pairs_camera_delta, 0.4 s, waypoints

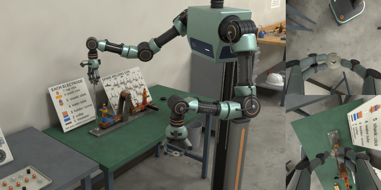R -295 -83 1840, 1 93 36, -58 -29 76, 17, tips 0 -18 145, 12 17 146, -12 16 146. L 140 258 1286, 1 93 36, 98 7 -19, 28, tips 0 25 130, 12 -21 131, -12 -20 131. Base. Camera 940, -1 -93 -36

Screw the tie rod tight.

R: position x=-5 y=-1 z=+2 rotation rx=-0.4 ry=-49.3 rz=-19.1 grip=+1 thumb thumb_x=+0 thumb_y=+0 thumb_z=+0 index index_x=+0 index_y=+0 index_z=+0 middle middle_x=+0 middle_y=+0 middle_z=+0 | L: position x=+0 y=+0 z=+0 grip=-15 thumb thumb_x=+0 thumb_y=-15 thumb_z=-7 index index_x=+0 index_y=+13 index_z=-6 middle middle_x=+0 middle_y=+13 middle_z=-6 | base forward=+0 left=+0 turn_left=+0.0
